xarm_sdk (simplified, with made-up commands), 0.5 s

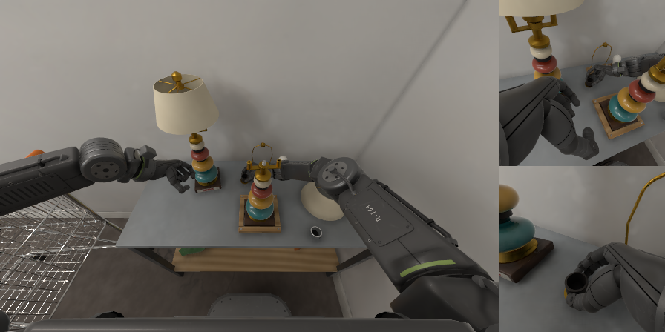R 624 20 33, -19 65 -73, 96 28 0, 28, tips 13 18 104, 20 58 106, 6 59 105, -9 34 55, -18 33 49. L 411 163 272, -25 -64 -72, -95 3 31, 23, tips 13 -15 91, 14 -64 91, 5 -37 63, -8 -33 55, -18 -33 50. Base. Head 0 48. Camera 133 2 657, 67 0 -74, 0 -100 0
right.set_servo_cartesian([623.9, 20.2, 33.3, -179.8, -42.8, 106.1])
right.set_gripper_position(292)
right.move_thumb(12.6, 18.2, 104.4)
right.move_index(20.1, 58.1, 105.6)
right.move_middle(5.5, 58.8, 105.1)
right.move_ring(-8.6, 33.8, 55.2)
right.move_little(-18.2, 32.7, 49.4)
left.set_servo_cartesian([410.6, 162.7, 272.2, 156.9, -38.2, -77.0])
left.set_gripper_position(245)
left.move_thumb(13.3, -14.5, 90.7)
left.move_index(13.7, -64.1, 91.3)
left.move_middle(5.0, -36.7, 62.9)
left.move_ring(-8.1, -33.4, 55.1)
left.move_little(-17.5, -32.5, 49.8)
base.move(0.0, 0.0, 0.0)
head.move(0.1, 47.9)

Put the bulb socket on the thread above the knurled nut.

right.set_servo_cartesian([623.7, 20.4, 57.8, -179.9, -42.9, 106.1])
right.set_gripper_position(118)
right.move_thumb(13.5, 35.2, 100.4)
right.move_index(19.0, 48.3, 102.7)
right.move_middle(4.6, 51.9, 102.1)
right.move_ring(-8.5, 33.8, 50.7)
right.move_little(-17.6, 33.5, 45.4)
left.set_servo_cartesian([410.5, 162.7, 272.2, 156.9, -38.2, -77.0])
left.set_gripper_position(252)
left.move_thumb(13.2, -14.6, 90.8)
left.move_middle(5.0, -36.7, 62.8)
left.move_ring(-8.1, -33.5, 55.1)
left.move_little(-17.6, -32.9, 49.5)
base.move(-0.1, 0.0, 0.0)
